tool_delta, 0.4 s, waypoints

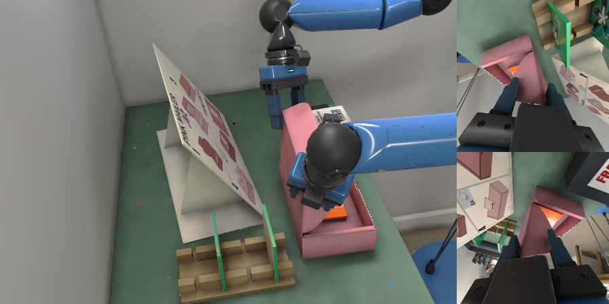R 66 644 869, 4 87 -48, 81 25 52, 53. L 88 644 637, -6 88 48, -90 -26 35, 53. Base. Camera 815, -6 64 77, 100 10 0

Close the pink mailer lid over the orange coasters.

R487527510520511488499 L489477510480511512499 B500500500
